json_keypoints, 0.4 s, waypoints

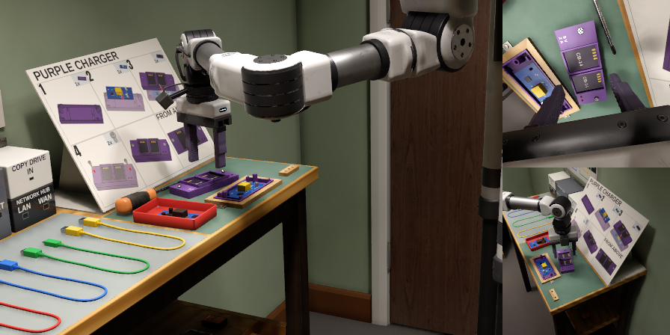R 685 -53 59, 0 0 -100, 83 -56 0, 68. Camera 293 1515 518, 18 -94 -29, -98 -18 -5
{"arm": {"points": [685.4, -53.1, 178.8, 648.4, -28.6, 58.9, 721.7, -77.7, 58.7]}}

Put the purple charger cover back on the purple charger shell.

{"arm": {"points": [692.1, -45.0, 135.1, 655.2, -20.6, 15.1, 728.6, -69.6, 15.0]}}
